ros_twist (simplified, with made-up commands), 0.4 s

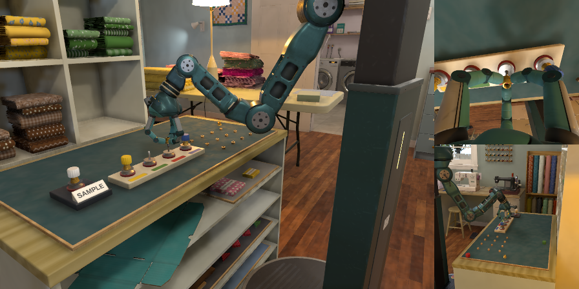R 389 308 852, 0 0 -100, -48 -88 0, 15, tips 0 -15 136, 14 8 136, -14 8 136. Base. Camera -338 844 1145, 66 -68 -32, -72 -69 -1

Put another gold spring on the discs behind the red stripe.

twist: {linear: {x: 0.000, y: 0.001, z: -0.025}, angular: {x: 0.00, y: 0.00, z: 0.00}}
gripper: {position: 0.000}
thumb: {thumb_x: 0.000, thumb_y: 0.000, thumb_z: 0.000}
index: {index_x: 0.000, index_y: 0.000, index_z: 0.000}
middle: {middle_x: 0.000, middle_y: 0.000, middle_z: 0.000}
cmd_vel: {linear: {x: 0.000, y: 0.000}, angular: {z: 0.000}}
